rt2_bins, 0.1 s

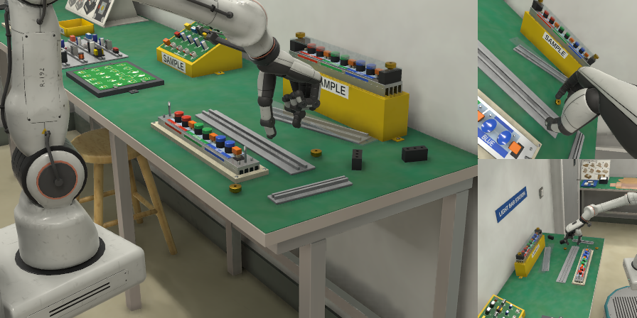R 583 -115 86, 1 0 -100, 100 -3 1, 37, tips 22 25 177, 22 104 178, 9 62 105, -14 57 93, -30 55 84. Base. Camera -604 -1176 688, 64 66 -39, 71 -71 -3

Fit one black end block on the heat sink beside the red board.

0 134 120 127 127 127 139 183 127 129 128 128 128 128 128 128 128 128 128 128 128 128 128 128 128 128
